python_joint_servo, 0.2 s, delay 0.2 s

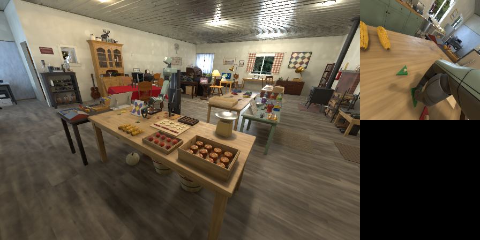R joints -23 46 57 -37 -95 76, 770 166 72, 1 -1 -100, 52 -86 1, 0, tips 19 43 149, 22 69 150, 8 52 82, -13 49 73. Torso joints 598. Base. Camera 1933 1595 756, -76 -53 -38, -59 81 3
arm.servo_j([-0.408, 0.807, 0.992, -0.653, -1.664, 1.331])
arm.gripper.move(0.000)
arm.move_thumb(0.019, 0.043, 0.149)
arm.move_index(0.022, 0.069, 0.150)
arm.move_middle(0.008, 0.052, 0.082)
arm.move_ring(-0.013, 0.049, 0.073)
torso.move(0.598)
base.move(0.000, 0.000, 0.000)

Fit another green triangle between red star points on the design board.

arm.servo_j([-0.392, 0.627, 1.372, -0.658, -1.792, 1.163])
arm.move_thumb(0.019, 0.049, 0.147)
arm.move_index(0.022, 0.064, 0.148)
arm.move_middle(0.008, 0.053, 0.080)
arm.move_ring(-0.013, 0.050, 0.071)
